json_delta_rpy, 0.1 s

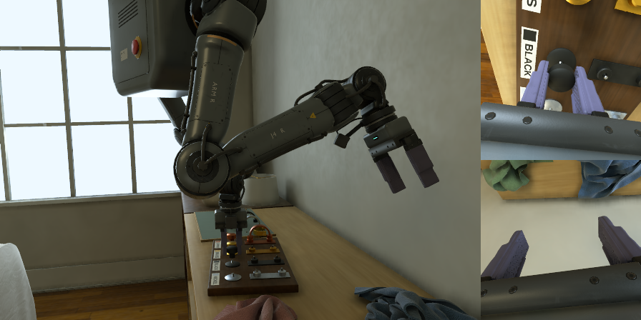R 285 -480 327, 21 -39 -90, 42 86 -27, 94. L 208 45 70, 0 0 -100, 85 -53 0, 33. Base. Camera -396 -874 448, 57 81 -9, 82 -58 -3

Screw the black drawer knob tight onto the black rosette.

{"left": {"position": {"x": -0.2, "y": 0.0, "z": -1.3}, "grip": 0.24}}
